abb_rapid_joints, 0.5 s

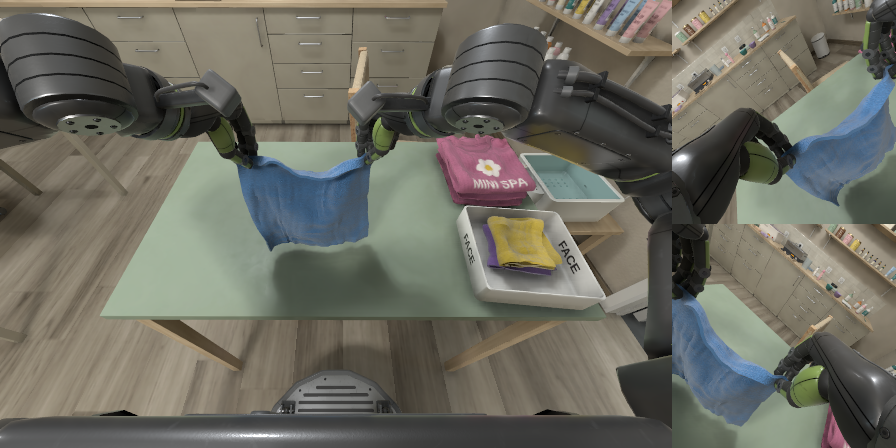R joints 90 39 -66 126 61 -85 67, 446 -53 259, 16 16 -97, 93 30 20, 0, tips 15 43 123, 21 58 126, 4 56 125, -12 51 122, -28 53 110. L joints 112 57 -87 131 72 -74 72, 432 143 263, 15 -13 -98, -97 15 -17, 1, tips 18 -42 123, 20 -58 125, 4 -57 124, -12 -53 122, -27 -55 109. Torso joints 361. Base. Head 0 52. Camera 97 1 523, 62 0 -79, 0 -100 0
T_ROB_R: MoveAbsJ [89.7,38.9,-66.0,126.2,60.6,-85.4,67.4], vmax, fine, tool0;
T_ROB_R: g_MoveTo 0.0;
T_ROB_R: Set_thumb [14.9,42.8,122.9];
T_ROB_R: Set_index [21.4,57.5,125.6];
T_ROB_R: Set_middle [4.1,56.2,124.7];
T_ROB_R: Set_ring [-12.3,51.2,121.6];
T_ROB_R: Set_little [-27.9,53.4,109.5];
T_ROB_L: MoveAbsJ [112.0,57.3,-87.5,131.4,71.6,-74.4,71.6], vmax, fine, tool0;
T_ROB_L: g_MoveTo 0.8;
T_ROB_L: Set_thumb [17.9,-41.8,123.0];
T_ROB_L: Set_index [20.3,-58.4,125.2];
T_ROB_L: Set_middle [4.4,-56.7,124.5];
T_ROB_L: Set_ring [-12.3,-53.2,121.9];
T_ROB_L: Set_little [-27.2,-55.1,109.4];
Set_torso [360.9];
Set_base [0.0,0.0,0.0];
Set_head [-0.1,51.9];

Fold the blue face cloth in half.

T_ROB_R: MoveAbsJ [90.3,51.9,-59.7,134.0,66.1,-87.2,66.9], vmax, fine, tool0;
T_ROB_R: Set_thumb [17.7,63.1,113.8];
T_ROB_R: Set_index [20.1,43.4,120.1];
T_ROB_R: Set_middle [4.5,49.7,121.6];
T_ROB_L: MoveAbsJ [113.1,46.3,-85.1,131.7,68.6,-76.9,79.9], vmax, fine, tool0;
T_ROB_L: g_MoveTo 0.0;
T_ROB_L: Set_thumb [18.1,-62.4,113.8];
T_ROB_L: Set_index [19.9,-44.8,120.0];
T_ROB_L: Set_middle [4.6,-52.2,122.6];
T_ROB_L: Set_ring [-12.3,-53.1,121.9];
T_ROB_L: Set_little [-27.1,-55.1,109.4];
